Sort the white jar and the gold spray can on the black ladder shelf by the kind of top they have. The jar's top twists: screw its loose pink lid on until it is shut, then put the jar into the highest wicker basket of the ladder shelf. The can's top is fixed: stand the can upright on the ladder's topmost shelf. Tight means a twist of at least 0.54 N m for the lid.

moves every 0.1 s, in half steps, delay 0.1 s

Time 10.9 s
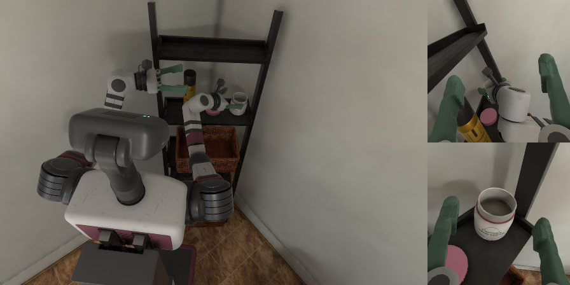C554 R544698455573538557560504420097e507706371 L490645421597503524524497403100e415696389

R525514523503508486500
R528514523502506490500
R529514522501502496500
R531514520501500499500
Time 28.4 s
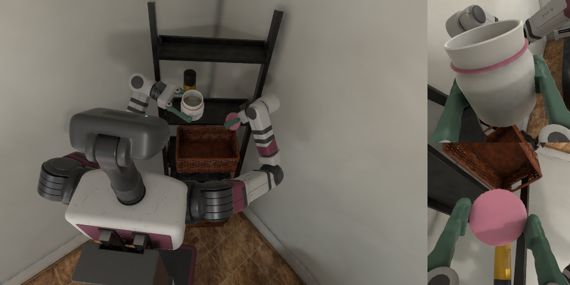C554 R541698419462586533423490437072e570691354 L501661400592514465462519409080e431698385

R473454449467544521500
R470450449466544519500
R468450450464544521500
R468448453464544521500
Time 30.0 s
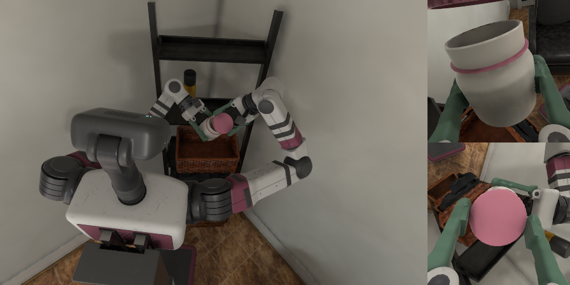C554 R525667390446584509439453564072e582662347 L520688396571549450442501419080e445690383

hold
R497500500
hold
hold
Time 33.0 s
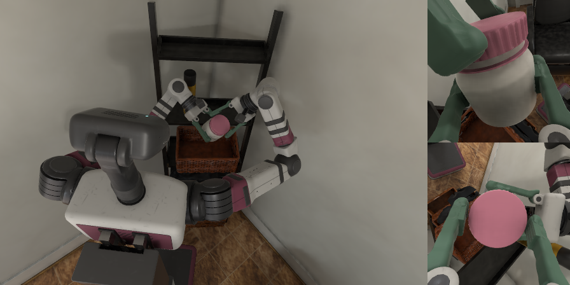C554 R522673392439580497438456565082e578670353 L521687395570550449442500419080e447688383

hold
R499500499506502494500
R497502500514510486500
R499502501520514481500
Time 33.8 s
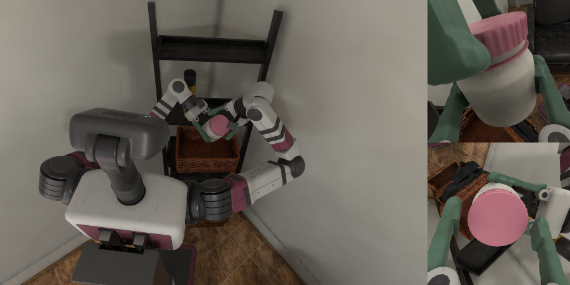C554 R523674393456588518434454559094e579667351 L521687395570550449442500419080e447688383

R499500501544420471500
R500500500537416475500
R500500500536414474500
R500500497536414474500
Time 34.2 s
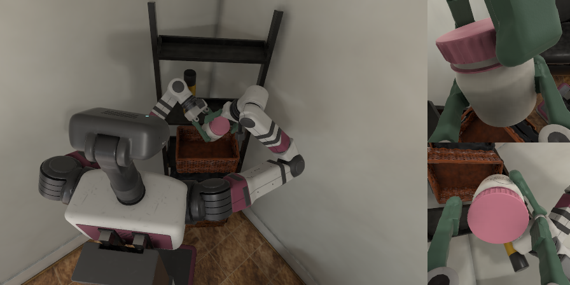C554 R523674393463589527407463496094e579667351 L521687395570550449442500419080e447688383

R499498499536414474500
R499498499536414474500
R499500499534414475500
R499500499534414475500
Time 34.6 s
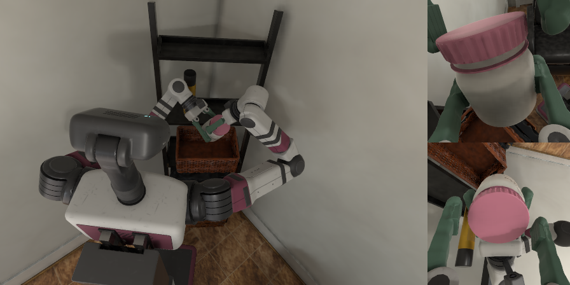C554 R523674393464589527427491432094e579667351 L521687395570550450442500419080e447688383

R499500499536414474500
R499500499536414474500
R499498499536414474500
R499498499537414475500
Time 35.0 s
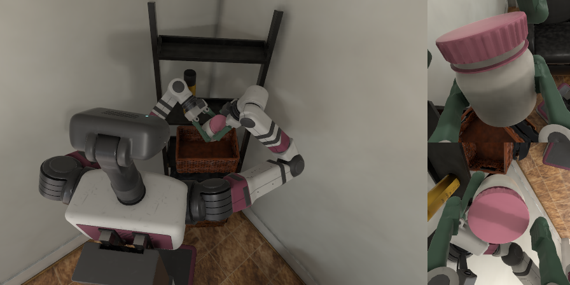C554 R523674393464589526485522404094e579667352 L521687395570550450442500419080e447688383

R499500499537414475500
R499500499536414474500
R499498499536414474500
R500498500536412474500
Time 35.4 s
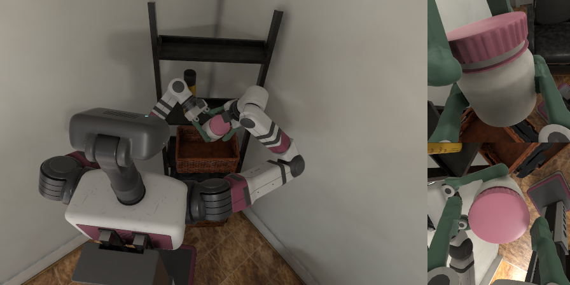C554 R523674393463589527551543426094e579667351 L521687395570550450442500419080e447688383

R500500500536414474500
R499500499534414475500
R500500497534414475500
R500498497536414474500
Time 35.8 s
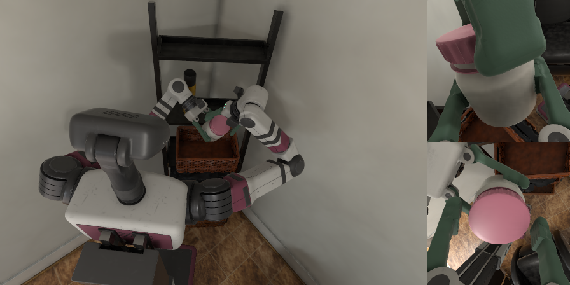C554 R523674393463589526590541487094e579667352 L521687395570550449442500419080e447688383

R499498499537414475500
R499500499537414475500
R499500499536414474500
R499500499527432479467
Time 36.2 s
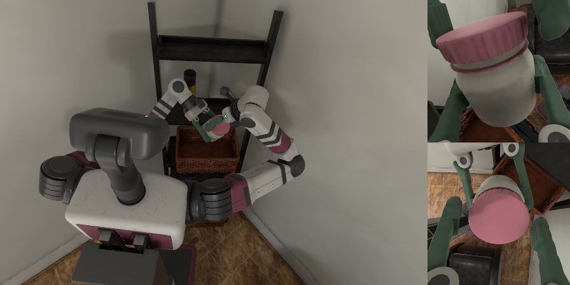C554 R523674393463589527582517555094e579667351 L521687395570550449442500419080e447688383

R499500499513468490500
hold
hold
R499498499
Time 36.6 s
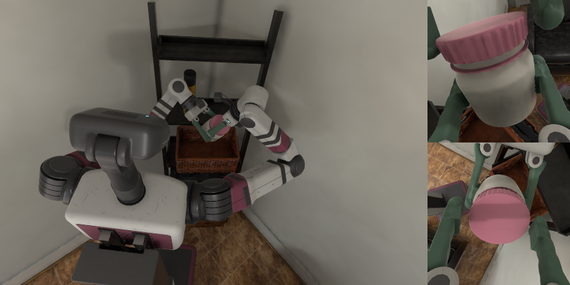C554 R523674393464589527562502579086e579667351 L521687395570550449442500419080e447688383

hold
hold
hold
hold
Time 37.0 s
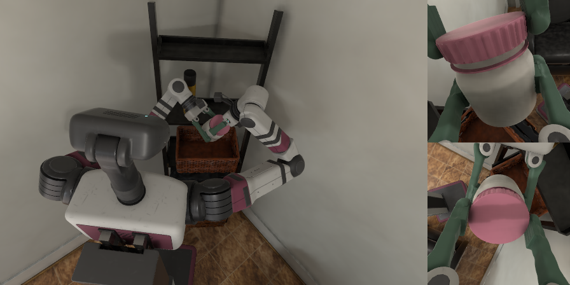C554 R523674393464589527562502579073e579667351 L521687395570550449442500419080e447688383

hold
hold
hold
R499500499490522507500
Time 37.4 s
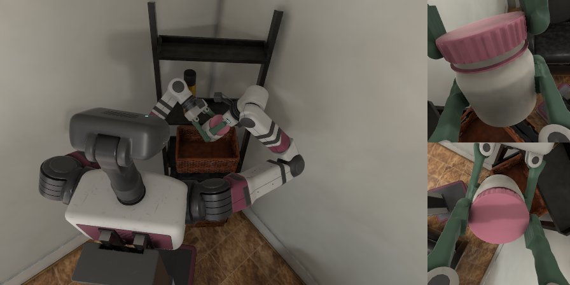C554 R523674393464589527562502578072e579667351 L521687395570550449441500419080e447688383

R497502500476558518500
R497504500466584525500
R497504500463592528500
R497504500463592528500
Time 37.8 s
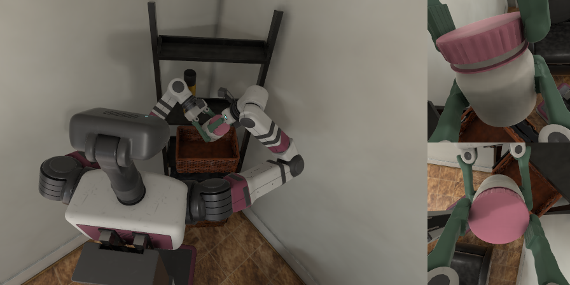C554 R523674394463589527585521548072e579668352 L521687395570550449441500419080e447688383

R497502500463592528500
R499502499460594528500
R497502500460594528500
R497502500463594528500 L500496497500500500500
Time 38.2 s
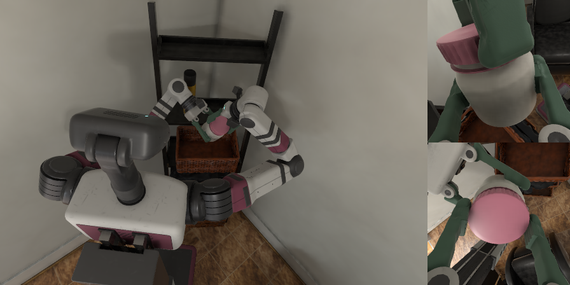C554 R523674394463589526587543475072e579668352 L521687395570550449442500419080e447688383

R497502500463594528500
R499502499463592528500
R499502499460594528500
R497502500460594528500
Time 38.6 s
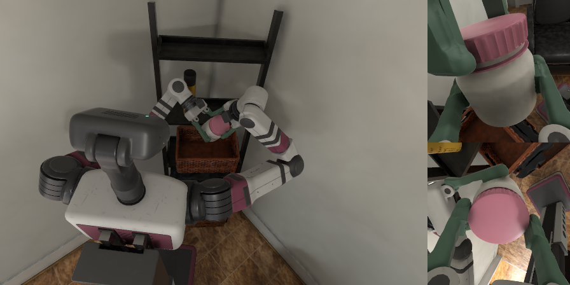C554 R522674394463589527544542421072e579668351 L521687395570550449441500419080e447688383

R497502500461592526500
R497502500463592528500
R497502500463594528500
R499502499461594529500
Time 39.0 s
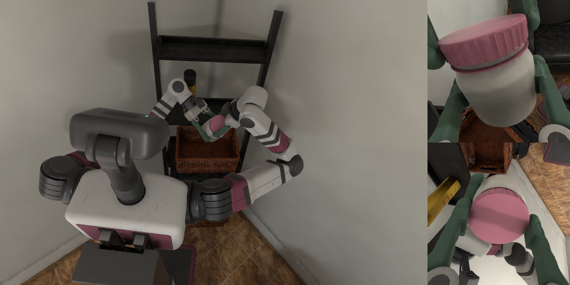C554 R522675394463589527464513408072e579668352 L521687395570550449442500419080e447688383

R497502500461592529500
R497502500461592526500
R497502500467582524500
R497504500474564519500
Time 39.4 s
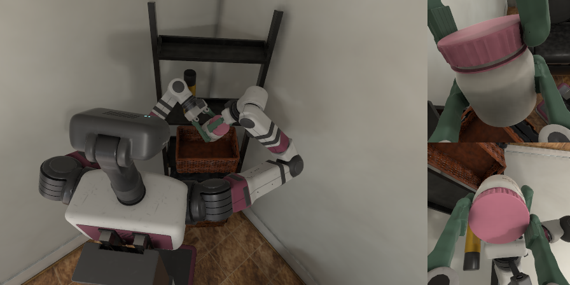C554 R522675394463589527417482447072e579668352 L521687395570550449442499419080e447688383

R497502500479552515500
R499502499480548514500
R499502499481548515500
R497502500481550515500
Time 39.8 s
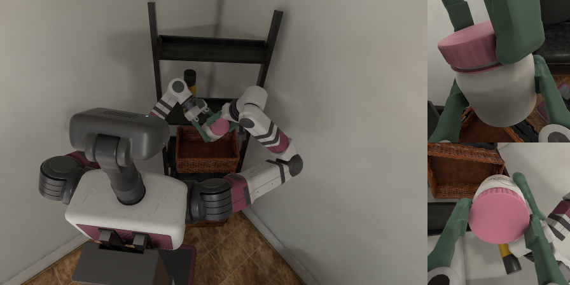C554 R522675394464589526407462500072e578668352 L521687395570550449441500419080e447688383

R497502500479550515500
R497502500479550515500
R497502500484542512500 L500496500
R497502500489530508500
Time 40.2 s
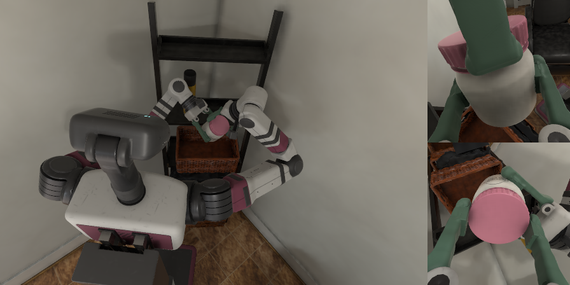C554 R522675394463589526419456539072e579668352 L521687395569550448440499420080e447687384

R499500499503492497500 L499500499500500500500
L500500497500498500500
hold
L497498497
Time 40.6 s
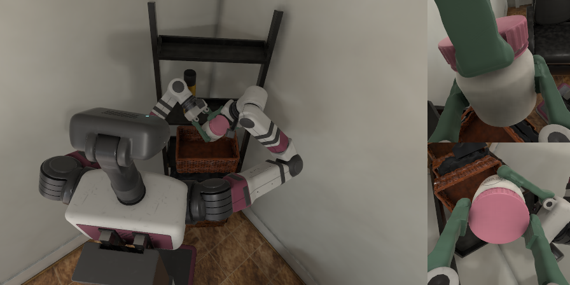C554 R522675394464589526422455543072e578669352 L521687395570550449442500419080e447688383

R499498499
R499498499500498500500
R499500499499506501500
R499498499496514504500
